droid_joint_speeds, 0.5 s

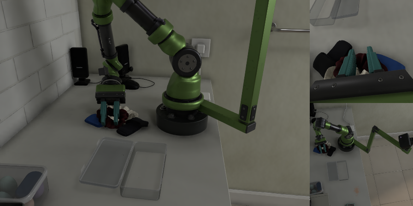R joints 34 42 -37 136 38 94 -32, 203 -117 23, 46 65 -60, 82 -57 0, 28. Camera 556 575 436, -56 -72 -42, -79 61 1

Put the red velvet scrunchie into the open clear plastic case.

[0.00, 0.00, 0.00, 0.00, 0.00, 0.00, 0.00, 0.90]
